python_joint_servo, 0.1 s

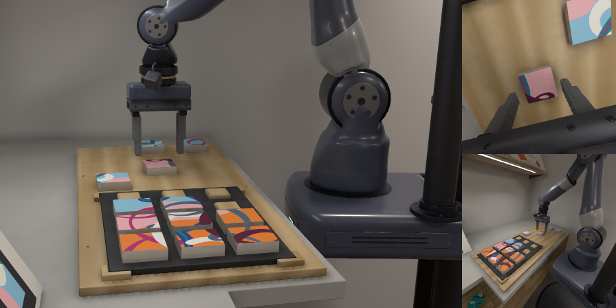R joints 0 22 105 0 53 -105, 418 4 57, 0 0 -100, 97 26 0, 67. Torso joints 426. Camera 323 1143 338, -3 -97 -25, -100 3 2
arm.servo_j([-0.008, 0.388, 1.838, 0.007, 0.918, -1.831])
arm.gripper.move(0.067)
torso.move(0.426)

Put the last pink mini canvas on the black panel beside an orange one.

arm.servo_j([-0.008, 0.415, 1.852, 0.007, 0.877, -1.831])
